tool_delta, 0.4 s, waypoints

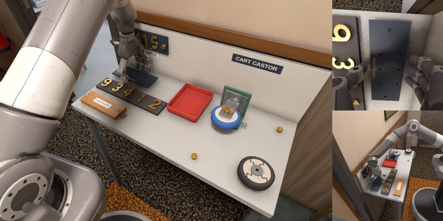R -173 563 796, 0 100 0, 54 1 84, 98, tips 0 -62 176, 30 59 178, 0 59 178, -30 59 178. Base. Camera 597, -3 72 69, 100 4 0

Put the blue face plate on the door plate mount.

R500500506500500500501t500500499i500500500m500500500r500500500 B500500500
